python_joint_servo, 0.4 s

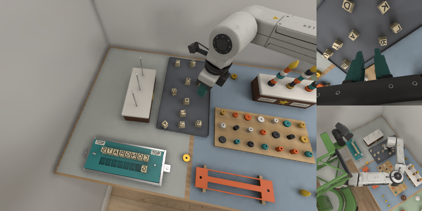R joints 35 81 -101 89 -99 79 -8, 811 101 894, 0 0 -100, 89 -45 0, 24. Torso joints 451. Base. Head 11 64. Camera 503 207 1350, 43 8 -90, 19 -98 0
arm.servo_j([0.614, 1.410, -1.758, 1.547, -1.726, 1.382, -0.137])
arm.gripper.move(0.024)
torso.move(0.451)
base.move(0.000, 0.000, 0.000)
head.move(0.190, 1.122)

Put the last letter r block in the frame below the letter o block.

arm.servo_j([0.596, 1.365, -1.777, 1.388, -1.742, 1.332, -0.217])
head.move(0.193, 1.120)
